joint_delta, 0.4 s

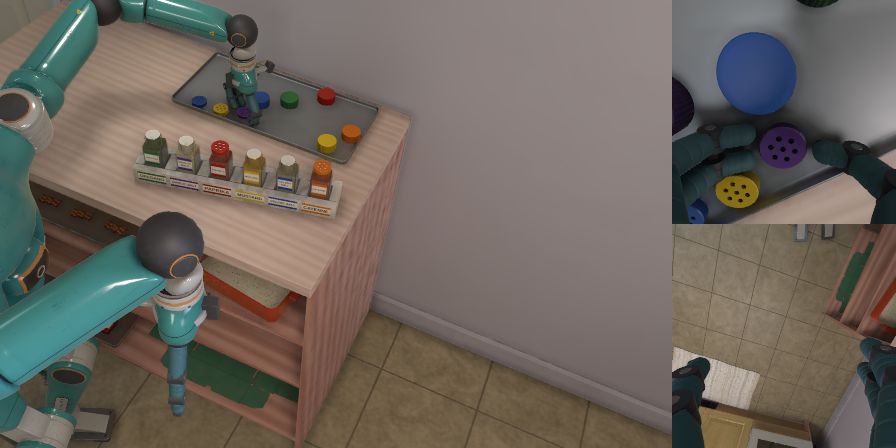R joints 158 72 -104 80 -56 105 129, 509 -252 1150, 0 0 -100, 0 100 0, 126, tips 0 -75 146, 12 74 147, -12 74 147. L joints 110 106 -94 86 -74 79 -52, 461 554 883, 0 0 -100, 59 -81 0, 44, tips 0 31 130, 12 -29 130, -12 -30 130. Torso joints 385. Base. Camera 666 -685 1947, 3 65 -76, 100 5 8

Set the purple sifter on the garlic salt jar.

R499499500499500500500500 L498499499499501498500490t500494500i500504501m500504501 B500500500
